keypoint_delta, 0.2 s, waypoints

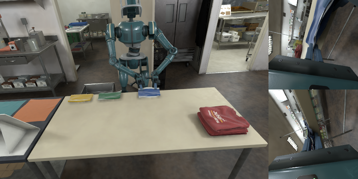R 34 724 1125, 15 17 -97, 9 98 18, 12. L 155 716 1130, -6 18 -98, -7 98 18, 6. Base. Camera 1524, -3 53 85, 100 5 0

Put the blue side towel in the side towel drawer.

R500499495500508503498485498 L500499500499505501500496500 B500500500
